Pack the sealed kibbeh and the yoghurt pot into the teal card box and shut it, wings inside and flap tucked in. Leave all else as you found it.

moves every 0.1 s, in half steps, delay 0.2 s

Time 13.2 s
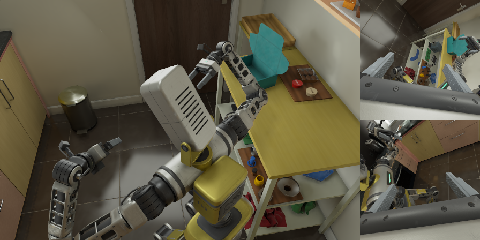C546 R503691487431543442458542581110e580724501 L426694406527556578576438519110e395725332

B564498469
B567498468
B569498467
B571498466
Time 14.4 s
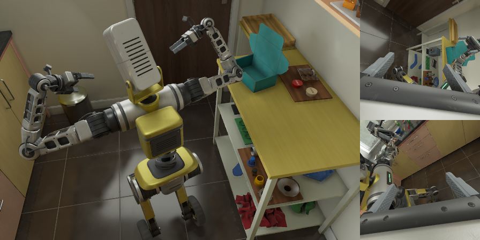C546 R482691559417543465484542590110e559724550 L383694504549556566578438495110e331725444

B559499472
B555499473
B551499475
B546499478
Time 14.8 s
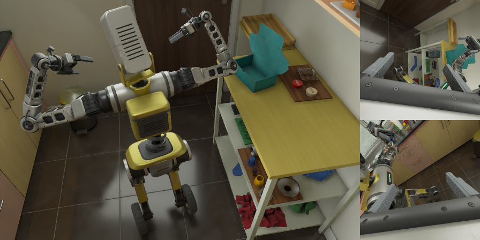C546 R479691582414543473492542591110e556724565 L376694536555556562577437488110e319725480

B540499481
B535499483
B529500486
B523500489
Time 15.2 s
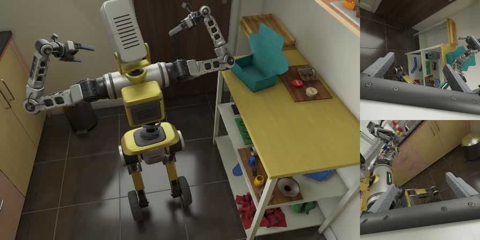C546 R479691598412543478498542591110e554724575 L373694559559556558576437483110e313725505

B517500492
B511500495
R500500500 B504500497
B501500497
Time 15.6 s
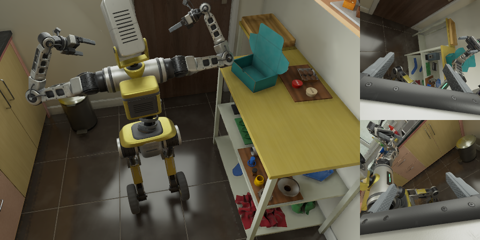C546 R479691606412543481501542591110e554724580 L373694571561556556576438481110e311725517

B501500493
B503500488
B505500483
B506500478
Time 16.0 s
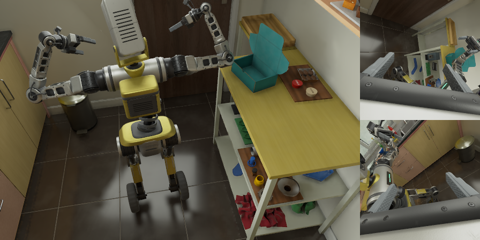C546 R480691606412543483503542591110e555724578 L373694572562556555575438479110e311725520

B507500473
B508500468
B509499463
B510499459
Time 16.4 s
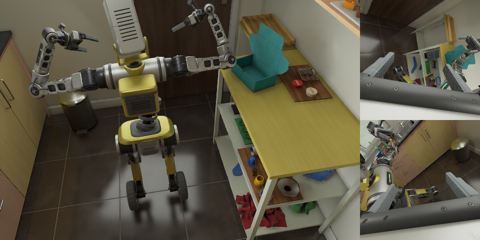C546 R486691605410543489509542590110e559724572 L377694580566556551574438474110e311725533

R503500499 B511499455
B513500450
B514500446
B514499443
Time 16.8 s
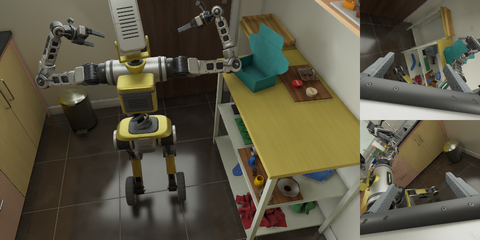C546 R496691603410543501521542588110e564724560 L385694592572556542570438465110e313725556

B515499439
L502500500 B516499435
B517499432
B517499429
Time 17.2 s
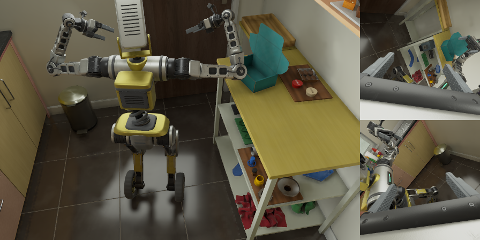C546 R510691598411543517537542583110e569724543 L398694607578556528562438453110e321725585

B518499426
B519499424
B520498422
B520498420
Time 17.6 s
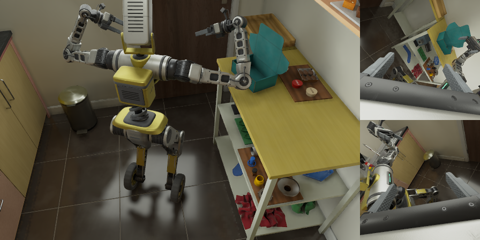C546 R525691588417543536554542573110e570724521 L417694622582556510550438440110e338725618

B520498418
B520499417
B521499416
B521499415
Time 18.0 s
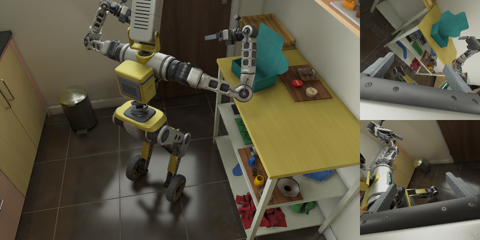C546 R538691574429543555570542558110e566724498 L443694633582556490534438430110e365725649

B521498415
B521498415
B522498414
B521498414
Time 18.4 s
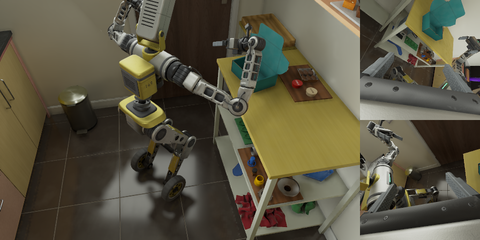C546 R548691556446543572583542537110e555724475 L471694638577556469515437423110e401725673

B521498416
B521499417
B520499418
B520499420
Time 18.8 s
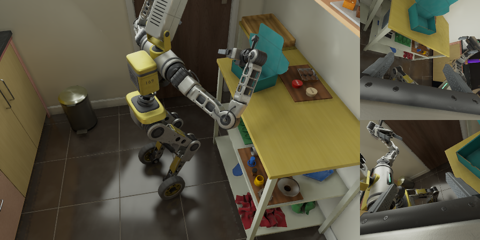C546 R554691534469543585590542512110e539724456 L504694634564556448492438422110e441725687

B519498422
B519498424
B518499426
B518499429
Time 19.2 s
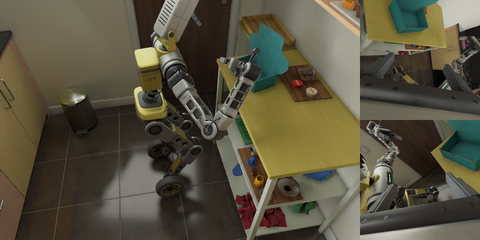C546 R553691514490543590590542490110e520724443 L529694624550556434473437427110e480725691

B517499432
B516499435
B515499438
B514499442
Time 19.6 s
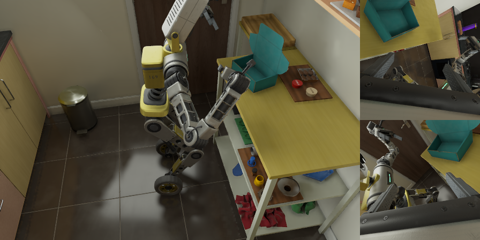C546 R550691500507543590587542473110e502724435 L546694612537556426460438433110e515725686

B513500446
B512500450
B512499455
B511499459
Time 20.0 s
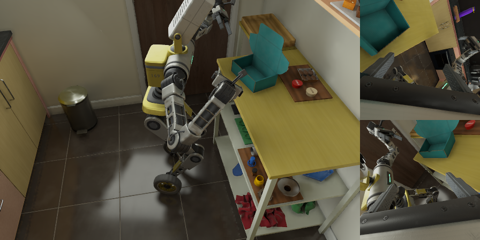C546 R544691487522543587581542459110e486724432 L560694598523556421449438441110e541725677

B509500463
R500500502 B508500468
B507500473
L500500500 B506500477
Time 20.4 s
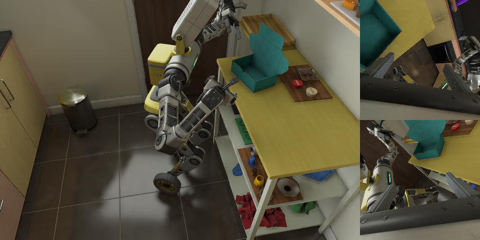C546 R539691479533543584575542449110e475724431 L568694587513556418442438447110e558725668

B504500482
R500500502 L498500502 B503500488
B502500493
hold
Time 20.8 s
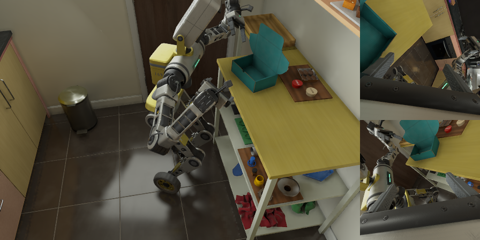C546 R536691475538543582572542444110e470724431 L572694581508556418439438451110e566725663

hold
R503502504
R518510523498500500500
R537518548496502501500
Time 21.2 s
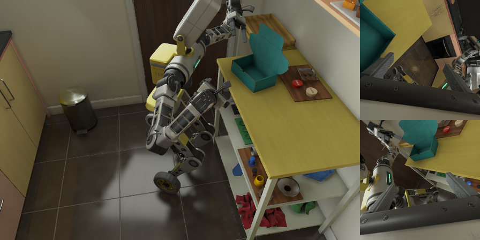C546 R536691475539543581571542444110e469724431 L572694581508556418439438452110e566725663

R551526568494504501500
R559530577494504503500
R561532580494502503500
R564532582492502501500
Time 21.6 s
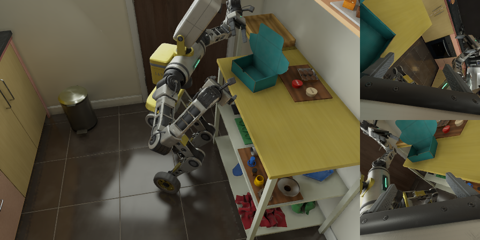C546 R546696489539547579570541441110e477723430 L572694581508556418439438452110e566725663

R564532582492504501500
R562532582494504501500
R562532582492504503500
R564532582491506504491
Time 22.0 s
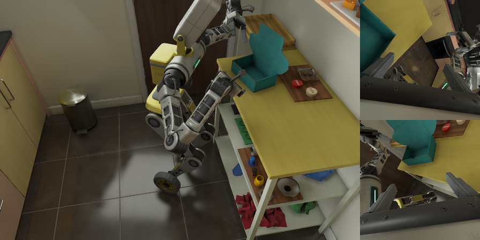C546 R558703504540552576568538438110e496724433 L572694581508556418439438452110e566725663

R564532582485508505500
R563530580479510506488
R561528576473512509500
R558526571469514510487
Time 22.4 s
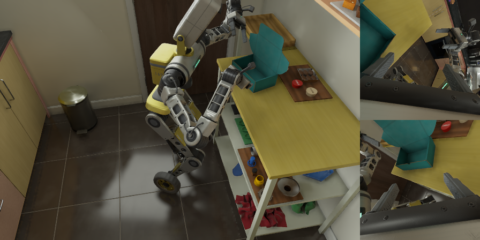C546 R571710522541560569564534432089e517721441 L572694581508556418439438452110e566725663

R552522564467516510500
R547520559467516510488
R544518555467516510500
R544520553468514512488
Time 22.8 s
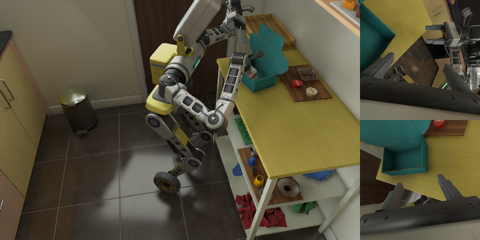C546 R583715537541577549555522419064e536708456 L572694581508556418439438452110e566725663

R546530553470514512500
R548542550473512509500
R544554539481508506500
R538564528490504502500
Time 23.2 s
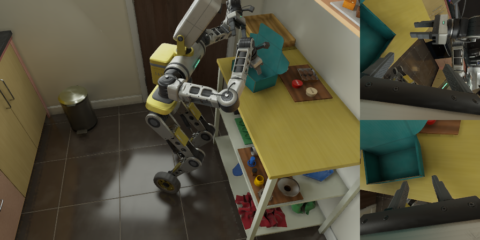C546 R593721549538589524545505411052e548699476 L572694581508556418439438452110e566725663

R529564517
R522554510500500500497
R511532506500500500497
hold
